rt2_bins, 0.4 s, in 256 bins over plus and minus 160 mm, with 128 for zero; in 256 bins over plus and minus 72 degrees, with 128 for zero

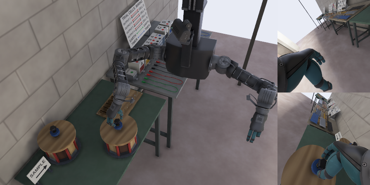R 696 -253 241, -12 5 -99, 89 -43 -13, 46, tips 15 16 124, 23 77 126, 6 77 126, -10 41 65. L 546 488 283, -3 2 -100, -100 4 3, 71, tips 15 -4 124, 24 -90 125, 6 -89 125, -10 -41 66. Base. Camera 1488 306 1434, -63 -32 -71, -39 92 -6

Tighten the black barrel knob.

0 126 128 128 128 128 200 133 128 128 128 128 128 128 128 128 128 128 128 128 128 128 128 128 128 128 68 128 128 128 128 128 128 128 128 128 128 128 128 128 128 128
